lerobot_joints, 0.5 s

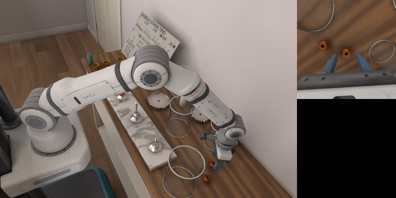R joints 29 55 78 0 47 3, 624 -311 53, 0 1 -100, 53 85 1, 54. Torso joints 480. Base. Camera 117 -595 865, 36 62 -70, 89 -45 6
{"j1.pos": 29.0, "j2.pos": 54.7, "j3.pos": 78.3, "j4.pos": 0.4, "j5.pos": 47.1, "j6.pos": 3.0, "grip.pos": 49, "t1.pos": 480.4, "forward.pos": 0.0, "left.pos": 0.0, "turn_left.pos": 0.0}

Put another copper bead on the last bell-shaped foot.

{"j1.pos": 28.9, "j2.pos": 58.1, "j3.pos": 77.6, "j4.pos": 0.4, "j5.pos": 44.2, "j6.pos": 3.0, "grip.pos": 49, "t1.pos": 480.4, "forward.pos": 0.0, "left.pos": 0.0, "turn_left.pos": 0.0}
